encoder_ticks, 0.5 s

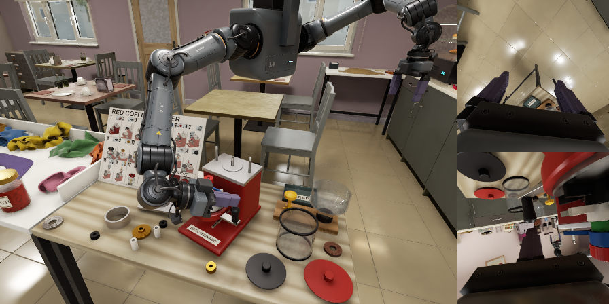R joints 34 82 -76 57 -5 84 46, 391 -582 928, 39 85 -34, -91 42 0, 0. L joints 124 23 -123 89 -72 31 32, 541 169 1113, 0 0 -100, 87 -50 0, 94. Torso joints 440. Base. Camera 750 -943 1344, -64 61 -47, 68 73 1
2430,2979,1179,2693,1990,3004,2571,0,3456,2311,649,3066,1226,2401,2414,94,440,0,0,2048

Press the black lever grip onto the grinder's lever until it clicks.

2427,2965,1176,2674,1993,3009,2567,0,3456,2311,649,3066,1226,2400,2414,94,440,0,0,2048
